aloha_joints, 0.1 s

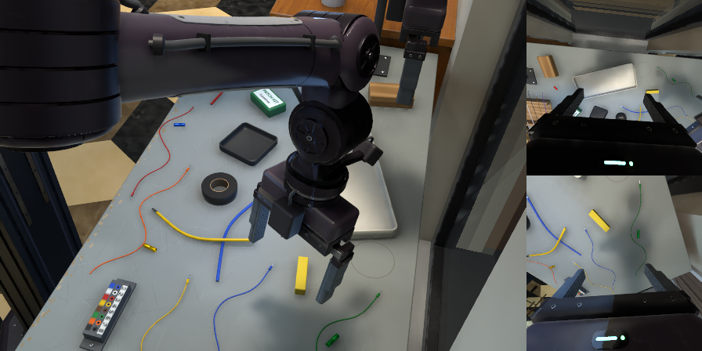R joints 107 22 -120 93 -76 18 98, 472 -146 143, -13 -15 -98, 86 -52 -3, 110. L joints 114 19 -112 73 -84 25 141, 571 124 268, 0 0 -100, 0 -100 0, 110. Torso joints 716. Base. Camera 545 -538 699, -19 67 -71, 96 27 0
[1.984, 0.331, -1.950, 1.275, -1.461, 0.438, 2.464, 1.00, 1.868, 0.388, -2.100, 1.624, -1.334, 0.312, 1.703, 1.00, 0.716, 0.000, 0.000, 0.000]

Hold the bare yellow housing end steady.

[1.987, 0.330, -1.950, 1.273, -1.464, 0.441, 2.462, 1.00, 1.894, 0.366, -2.128, 1.617, -1.337, 0.313, 1.700, 1.00, 0.715, 0.000, 0.000, 0.000]
